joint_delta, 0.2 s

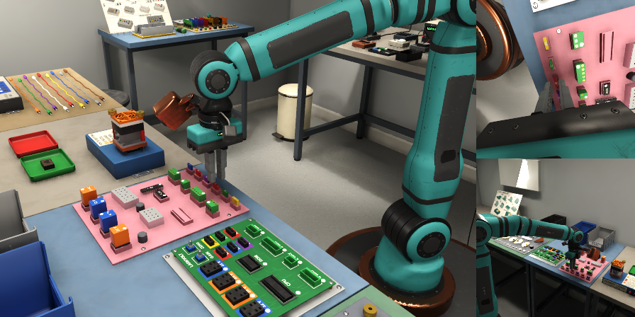R joints 7 -4 114 0 70 68, 594 -63 47, 0 0 -100, 96 27 0, 14. Camera 838 751 512, -30 -84 -45, -94 34 0

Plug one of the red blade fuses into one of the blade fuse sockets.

R502504508500489503500
